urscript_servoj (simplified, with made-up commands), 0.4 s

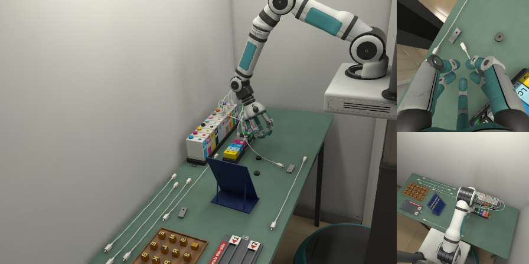R joints -3 55 102 15 56 10, 439 74 938, -52 19 -83, 79 -27 -55, 28, tips 0 -22 146, 21 -7 147, 13 18 147, -12 18 146, -21 -7 147. Torso joints 866. Base. Camera -80 1467 1775, 46 -75 -48, -87 -48 -10
servoj([-0.0491, 0.9575, 1.7750, 0.2674, 0.9700, 0.1726])
rq_move(210)
set_thumb([0.000, -0.022, 0.146])
set_index([0.021, -0.007, 0.147])
set_middle([0.013, 0.018, 0.147])
set_ring([-0.012, 0.018, 0.146])
set_little([-0.021, -0.007, 0.147])
set_torso([0.866])
set_base([0.000, 0.000, 0.0000])

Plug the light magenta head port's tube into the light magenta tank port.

servoj([-0.0426, 1.1199, 1.6628, 0.3106, 1.0194, 0.1672])
rq_move(211)
set_thumb([0.000, -0.021, 0.146])
set_middle([0.013, 0.018, 0.146])
set_ring([-0.013, 0.018, 0.146])
set_little([-0.022, -0.007, 0.147])
set_base([0.000, 0.000, -0.0001])
